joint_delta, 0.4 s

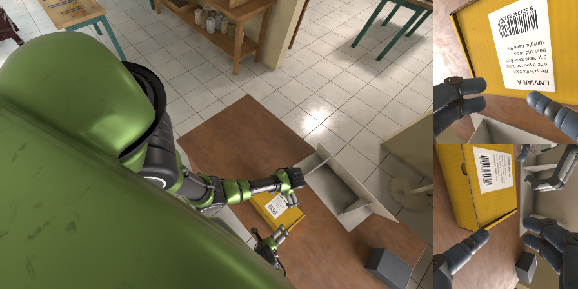R joints -62 -34 113 -16 -74 75, 295 -114 945, 82 -13 -56, 56 -9 83, 40, tips 0 -29 145, 12 28 146, -12 28 147. L joints -32 9 75 -12 -79 -82, 453 -68 901, -12 -48 -87, 44 75 -48, 43, tips 0 32 130, 12 -28 130, -12 -28 130. Torso joints 822. Base. Camera 80 43 1810, 35 34 -88, 70 -72 0

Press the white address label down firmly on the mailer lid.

R501500500500501499500t500500500i500500500m500500500 L607403713516405372498t500498499i500501500m500500500 B500500500
